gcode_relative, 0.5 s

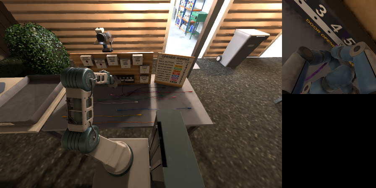R 194 -628 103, 4 -69 -72, -100 -6 0, 1, tips 0 -7 156, 18 0 157, 0 12 156, 24 0 99. Base. Head -90 48. Camera -60 84 726, 0 -67 -74, -100 0 0

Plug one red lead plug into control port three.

G91 G1 X-2.7 Y-8.5 Z-6.1 A0.0 B0.0 C0.0 S0.0
M100 (index) 4.3 0.0 0.1
